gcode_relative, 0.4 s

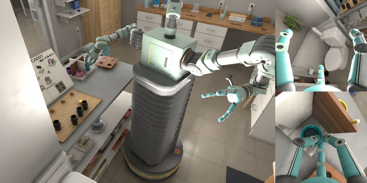R 165 -648 57, 38 -39 -84, -76 -65 -4, 0, tips 0 -10 146, 5 3 145, -5 3 145. L 197 396 321, 85 -48 -21, -53 -80 -29, 142, tips 0 82 147, 71 -41 147, -71 -41 147. Base. Camera 939 545 897, -60 -50 -63, -66 75 5

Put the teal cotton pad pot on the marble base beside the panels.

T1 G91 G1 X0.3 Y-0.9 Z-0.5
